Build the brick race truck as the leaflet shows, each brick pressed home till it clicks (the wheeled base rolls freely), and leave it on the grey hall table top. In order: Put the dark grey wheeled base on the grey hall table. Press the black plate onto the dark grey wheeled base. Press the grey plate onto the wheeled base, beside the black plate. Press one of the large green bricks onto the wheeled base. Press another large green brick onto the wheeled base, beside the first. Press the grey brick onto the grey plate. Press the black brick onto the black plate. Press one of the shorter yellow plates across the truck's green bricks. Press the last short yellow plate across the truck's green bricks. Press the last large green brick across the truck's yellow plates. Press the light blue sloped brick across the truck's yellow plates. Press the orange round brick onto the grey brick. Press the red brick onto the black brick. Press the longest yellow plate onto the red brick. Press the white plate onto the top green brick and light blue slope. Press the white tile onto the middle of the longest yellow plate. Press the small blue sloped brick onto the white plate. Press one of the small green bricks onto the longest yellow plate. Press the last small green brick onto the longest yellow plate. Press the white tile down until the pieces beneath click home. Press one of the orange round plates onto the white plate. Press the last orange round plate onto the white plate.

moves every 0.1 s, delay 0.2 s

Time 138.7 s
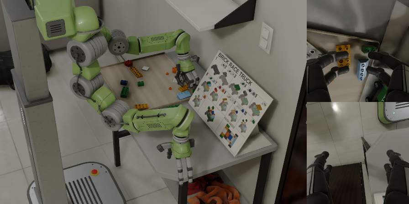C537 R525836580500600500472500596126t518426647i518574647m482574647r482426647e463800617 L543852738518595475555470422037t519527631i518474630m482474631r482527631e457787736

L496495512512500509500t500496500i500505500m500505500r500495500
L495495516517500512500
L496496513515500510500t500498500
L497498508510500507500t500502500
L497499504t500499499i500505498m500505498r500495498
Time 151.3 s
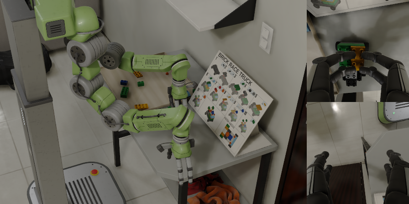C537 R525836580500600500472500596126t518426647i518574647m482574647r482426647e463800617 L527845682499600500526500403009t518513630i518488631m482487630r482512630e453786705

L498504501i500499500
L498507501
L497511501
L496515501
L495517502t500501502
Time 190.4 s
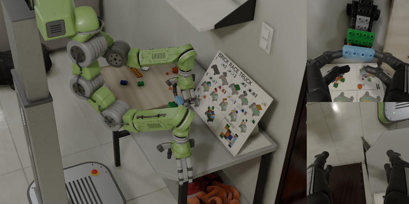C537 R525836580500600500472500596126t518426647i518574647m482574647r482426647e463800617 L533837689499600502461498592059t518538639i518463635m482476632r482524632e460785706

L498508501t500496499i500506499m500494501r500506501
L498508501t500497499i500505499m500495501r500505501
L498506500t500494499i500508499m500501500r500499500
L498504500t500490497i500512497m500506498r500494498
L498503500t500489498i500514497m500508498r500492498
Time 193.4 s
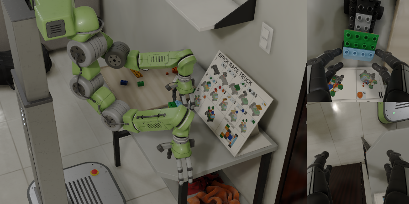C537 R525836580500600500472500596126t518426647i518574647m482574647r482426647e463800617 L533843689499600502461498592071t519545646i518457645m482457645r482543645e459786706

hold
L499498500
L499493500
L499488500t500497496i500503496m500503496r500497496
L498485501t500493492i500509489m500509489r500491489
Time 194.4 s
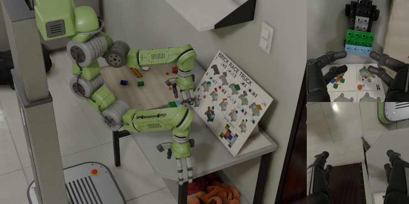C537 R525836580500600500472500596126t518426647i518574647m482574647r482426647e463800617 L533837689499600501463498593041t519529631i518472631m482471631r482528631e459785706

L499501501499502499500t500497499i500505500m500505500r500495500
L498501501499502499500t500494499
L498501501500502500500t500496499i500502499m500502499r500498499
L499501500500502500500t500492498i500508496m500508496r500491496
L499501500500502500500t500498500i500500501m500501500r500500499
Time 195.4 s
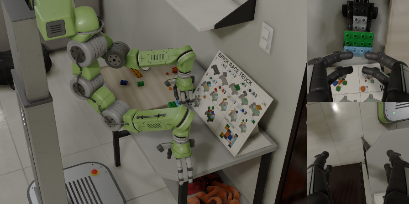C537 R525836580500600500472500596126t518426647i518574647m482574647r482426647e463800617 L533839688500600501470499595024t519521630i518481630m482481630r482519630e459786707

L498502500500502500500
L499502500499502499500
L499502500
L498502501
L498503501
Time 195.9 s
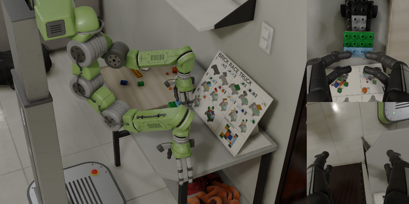C537 R525836580500600500472500596126t518426647i518574647m482574647r482426647e463800617 L533840688500600500473500596026t519521630i518479630m482479630r482521631e458787707

L499504501
L498507501
L497511501t500500501
L496514501
L495517501501500501500t500500503i500500502
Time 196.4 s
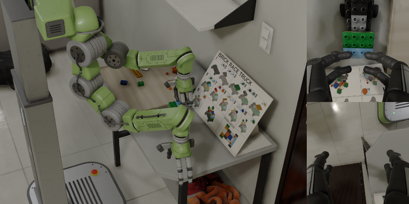C537 R525836580500600500472500596126t518426647i518574647m482574647r482426647e463800617 L533841688501600499473501596025t519521629i518479629m482479630r482521631e458787707

L495516501i500499503
L495518501t500501504i500498503m500501500r500499500
Lt500500502i500501501m500504498r500496498
Lt500498501i500504500m500507497r500493497
L495511501t500497501i500505500m500507497r500493497
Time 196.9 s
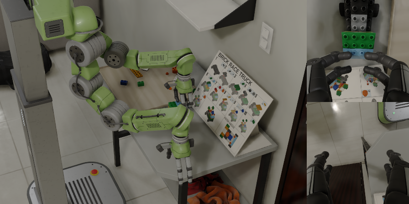C537 R524835580500600500472500596126t518426647i518574647m482574647r482426647e463800617 L533842688500600500473500596024t518520627i518480627m482480630r482520630e459786707

L497503501i500503502
L498495501t500500504i500501503m500501500r500499500
L499488501t500502503i500499503m500498501r500503501
L499485500t500502502i500498502m500496502r500504502
L498488500t500504502i500495503m500493503r500507503
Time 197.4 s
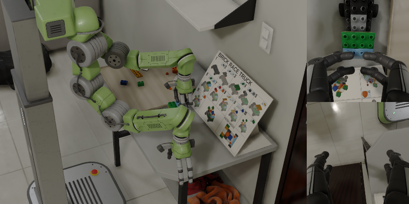C537 R525836580500600500472500596126t518426647i518574647m482574647r482426647e463800617 L533841688499600500473500596017t518517629i518484628m482486628r482514628e459787707

Li500495502
hold
hold
L499499506500502500500i500501500m500501500
L498498513500505500500t500505500i500495500m500495500r500505500
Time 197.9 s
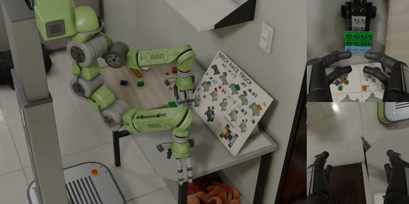C537 R525836580500600500472500596126t518426647i518574647m482574647r482426647e463800617 L533838688500600500473500596026t519521631i518479631m482479631r482521631e459786707

L498498524500510500500t500507500i500493500m500493500r500507500
L498499535500516500500
L497502549500521500500
L497503559500525500500
L497505563500528500500
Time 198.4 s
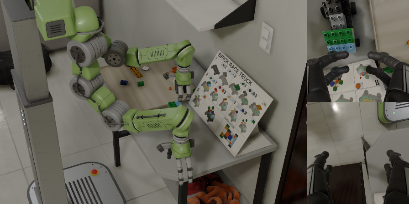C537 R525836580500600500472500596126t518426647i518574647m482574647r482426647e463800617 L532838703500600500496500600039t519528631i518473631m482473631r482527631e457788714

L497507563500528500500
L497508563500528500500
L498508563501528500500
L497508564501528499500
L497509564501528499500
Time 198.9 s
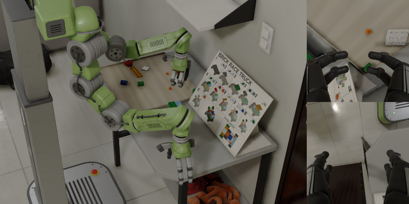C537 R525836580500600500472500596126t518426647i518574647m482574647r482426647e463800617 L531843741500600500550501587040t519528631i518472631m482472631r482528631e455789729

L497510564500528500500
L497511561500527500500
L497509553501524499500
L498507541501519499500
L498505527501512499500
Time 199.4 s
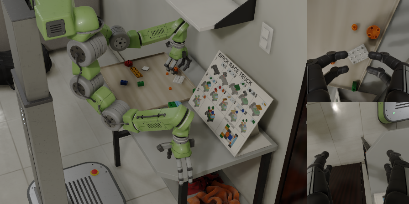C537 R525836580500600500472500596126t518426647i518574647m482574647r482426647e463800617 L530848772500600499584501554040t519528631i518472631m482472631r482528631e457784744

L498503516501507499500
L498501508
L500499502500501500500
L499499500
hold
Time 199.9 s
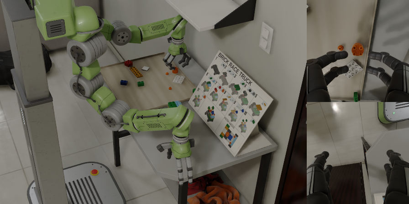C537 R525836580500600500472500596126t518426647i518574647m482574647r482426647e463800617 L530849778500600500589500546040t519528631i518472631m482472631r482528631e459781748

L499500500
L499503499
L499507498
L499510498
L499511499
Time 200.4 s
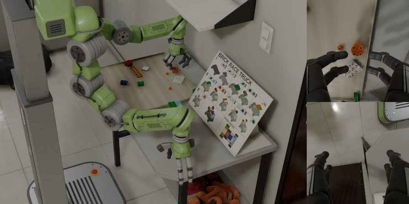C537 R525836580500600500472500596126t518426647i518574647m482574647r482426647e463800617 L530851778500600500589500545040t519528631i518472631m482472631r482528631e459781748

L499510500
L498508500t500494500i500503500m500503500r500497500
L498505501t500492500i500509500m500509500r500491500
L498503500i500511500m500510500r500493500
Lt500497500i500505500m500505500r500495500
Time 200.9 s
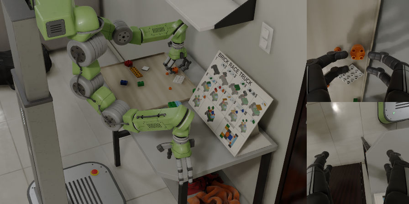C537 R525836580500600500472500596126t518426647i518574647m482574647r482426647e463800617 L530856778500600500589500546033t519524631i518475631m482475631r482525631e460781748

Lt500504499i500501499r500499499
L499500500t500501498i500503497m500502498r500497498
Lt500499498i500505497m500504498r500496498
Lt500496499i500506498m500505498r500494498
Lm500504499
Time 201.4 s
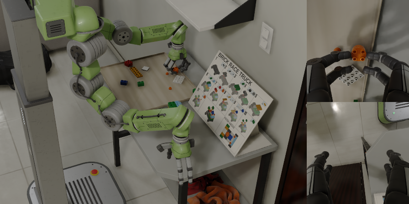C537 R525836580500600500472500596126t518426647i518574647m482574647r482426647e463800617 L530857777500600500589500545028t519523630i518480630m482482630r482519629e460781748

Li500506499
Lt500496499m500502500r500498500
hold
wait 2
L499498500
L499495500
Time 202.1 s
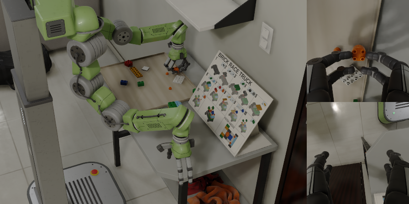C537 R525836580500600500472500596126t518426647i518574647m482574647r482426647e463800617 L530856778500600500589500546026t519522630i518481630m482486629r482514628e460781748

L498491500
L498487500
L497486496500503500500
L496486489500506500500
L494486478500511500500
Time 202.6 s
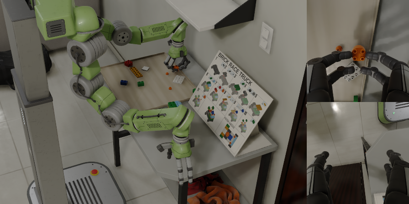C537 R525836580500600500472500596126t518426647i518574647m482574647r482426647e463800617 L530851777500600500590500544025t519522630i518481631m482486629r482514628e459782747

L492484468500517500500
L489482456500524500500
L487481446500529500500
L486482442500531501500
L486484441500531501500
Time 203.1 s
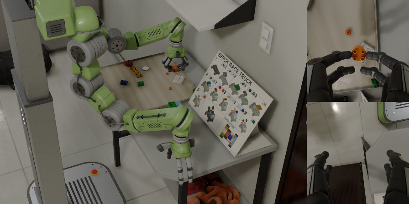C537 R525836580500600500472500596126t518426647i518574647m482574647r482426647e463800617 L526843757501600500599499510025t519522630i518481631m482486629r482514628e451789737

L486487441499532501500
L486490442499532501500
L486492442499532501500
L486493441500531500500
L486495441500531500500
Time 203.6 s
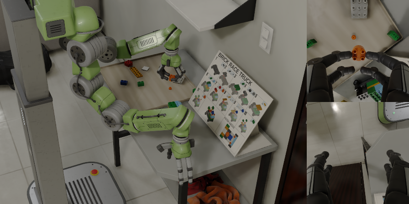C537 R525836580500600500472500596126t518426647i518574647m482574647r482426647e463800617 L519836726500600500589500454025t519522630i518481631m482486629r482514628e444791723

L486497442499531501500
L486498442499532501500
L486499444499531500500
L488499452499526500500
L490500462500520500500
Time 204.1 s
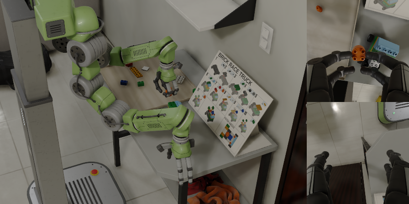C537 R525836580500600500472500596126t518426647i518574647m482574647r482426647e463800617 L512835695500600501548500412025t519522630i518481631m482486629r482514628e439790712

L494501475499513500500
L496501485499508500500
L497500494
L498500499
hold
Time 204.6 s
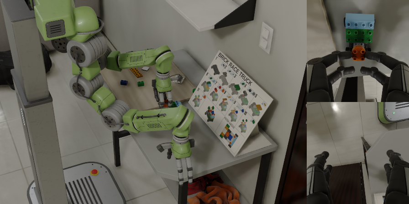C537 R525836580500600500472500596126t518426647i518574647m482574647r482426647e463800617 L510835682500600500527500404025t519522630i518481631m482486629r482514628e438790707

hold
L500501502500500498500
L500504502500500496500
L499506502
L499507501
L500507501
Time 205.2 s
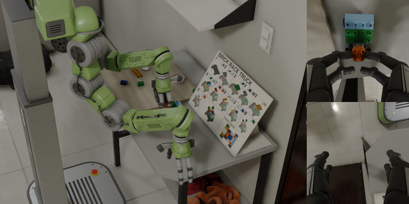C537 R525836580500600500472500596126t518426647i518574647m482574647r482426647e463800617 L510837682503600500527499404025t519522630i518481631m482486629r482514628e437792708

L500507500
L500506500
L499505501
L499503501
L499502501
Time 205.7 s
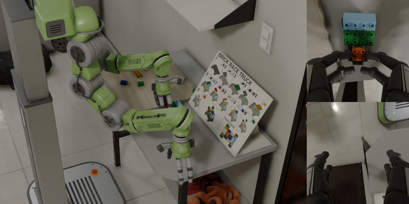C537 R525836580500600500472500596126t518426647i518574647m482574647r482426647e463800617 L510841682503600500527499404025t519522630i518481631m482486629r482514628e437793708

L499501500
L499501500
L499502500
L499503501
L498506501
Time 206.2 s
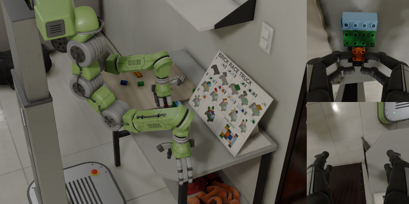C537 R525836580500600500472500596126t518426647i518574647m482574647r482426647e463800617 L510842682504600500527499404025t519522630i518481631m482486629r482514628e437793708

L497509501
L496510501
L497509501
L497509501
hold
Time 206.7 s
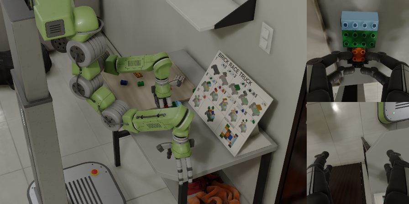C537 R525836580500600500472500596126t518426647i518574647m482574647r482426647e463800617 L510844682505600500527499404026t519522629i518480629m482486629r482514628e436794708

hold
L497504501t500498500i500503500
L498501501t500500501i500501500
L498500501t500501500i500499500m500499500r500501500
Lt500502500i500498500m500498500r500502500
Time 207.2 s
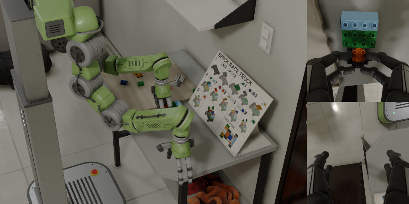C537 R525836580500600500472500596126t518426647i518574647m482574647r482426647e463800617 L510844682505600500527499404026t519522629i518480629m482486629r482514628e436794708

L498500501t500503500i500497500m500497500r500503500
Lt500504500i500496500m500496500r500504500
Lt500505501i500495501m500490501r500510501
Lt500502501i500497501
Lt500500501i500498501m500492501r500508501
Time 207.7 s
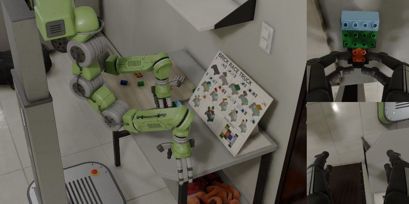C537 R525836580500600500472500596126t518426647i518574647m482574647r482426647e463800617 L510844682504600500527499404033t519526629i518477629m482483629r482517629e436794708

L499498500i500499501m500496501r500504501
hold
Lr500501501
hold
hold
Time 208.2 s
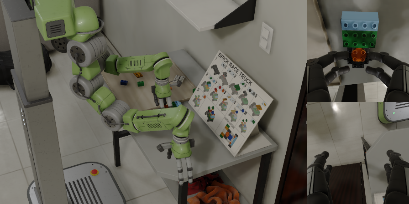C537 R525836580500600500472500596126t518426647i518574647m482574647r482426647e463800617 L510843682504600500527499404036t519527630i518474631m482474630r482526630e436794708

L499497501
L499494501
L499490500
L499488501t500501500i500498500m500498500r500502500
L497490505500499500500
L495494511
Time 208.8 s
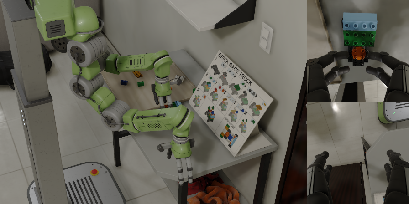C537 R525836580500600500472500596126t518426647i518574647m482574647r482426647e463800617 L510840682504600500527499404037t519527630i518474631m482474630r482526631e437793708

L492497521500497500500
L488499531500496500500
L484500543500494500500
L482501552500493501500
L482502557500492501500
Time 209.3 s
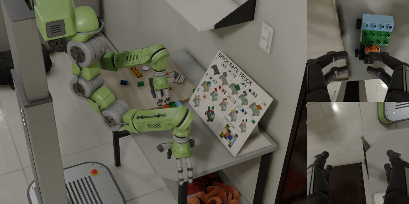C537 R525836580500600500472500596126t518426647i518574647m482574647r482426647e463800617 L506838696504600500533499406039t519528630i518472631m482472630r482528631e430794714

L483503558500492501500
L483504559500493501500
L483504558501493501500
L482505558501492501500
L482505558501492501500
